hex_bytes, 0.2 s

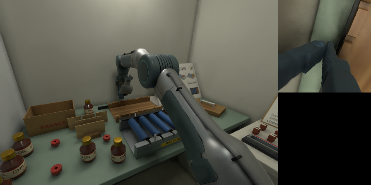R -115 325 789, -10 98 19, 44 21 -87, 2. Base. Camera 377, 1 34 94, 100 -3 0

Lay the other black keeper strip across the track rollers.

7358956D87BD714808D11800800800
